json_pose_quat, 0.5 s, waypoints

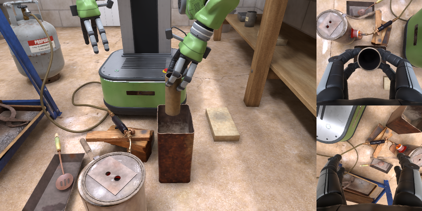R 370 -122 455, 1 7 -100, 85 53 5, 126, tips 18 -74 147, 18 74 147, -18 74 147, -18 -74 147. L 525 163 387, 2 -44 -90, -100 -6 0, 34, tips 19 24 146, 18 -25 146, -18 -26 146, -18 26 146. Camera 1119 167 681, -84 -8 -54, -8 100 -2
{"right": {"position": [0.370, -0.122, 0.455], "rotation": [0.011, -0.483, -0.875, -0.034], "gripper": 0.126, "thumb": [0.018, -0.074, 0.147], "index": [0.018, 0.074, 0.147], "middle": [-0.018, 0.074, 0.147], "ring": [-0.018, -0.074, 0.147]}, "left": {"position": [0.525, 0.163, 0.387], "rotation": [0.156, 0.710, -0.666, 0.164], "gripper": 0.034, "thumb": [0.019, 0.024, 0.146], "index": [0.018, -0.025, 0.146], "middle": [-0.018, -0.026, 0.146], "ring": [-0.018, 0.026, 0.146]}}

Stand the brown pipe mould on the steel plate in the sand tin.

{"right": {"position": [0.369, -0.122, 0.455]}, "left": {"position": [0.524, 0.164, 0.320], "rotation": [0.131, 0.716, -0.672, 0.139], "gripper": 0.019, "thumb": [0.018, 0.007, 0.141], "index": [0.018, -0.002, 0.138], "middle": [-0.018, -0.002, 0.138], "ring": [-0.018, 0.002, 0.138]}}
